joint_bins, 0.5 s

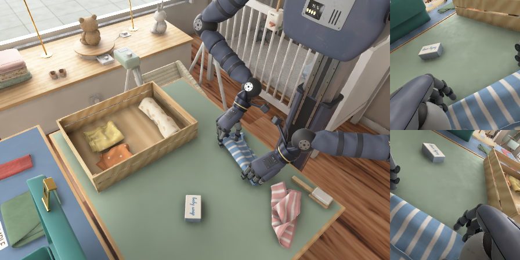R joints 22 38 -93 110 -19 -72 113, 306 -96 820, 2 17 -98, 98 -19 -1, 35, tips 15 12 124, 15 81 125, 7 44 74, -10 41 66, -21 39 59. L joints 3 33 -59 104 -3 -44 62, 346 60 820, -7 -23 -97, -97 22 2, 35, tips 15 -12 125, 15 -81 125, 7 -44 75, -10 -40 66, -22 -39 59. Torso joints 878. Base. Camera 872 328 1604, -46 -51 -72, -76 65 3

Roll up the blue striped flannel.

127 127 128 126 127 129 129 78 128 133 128 128 124 128 128 128 128 128 128 128 128 128 128 128 127 128 126 128 129 128 79 128 123 128 128 132 128 128 128 128 128 128 128 128 128 128 128 128 128 128
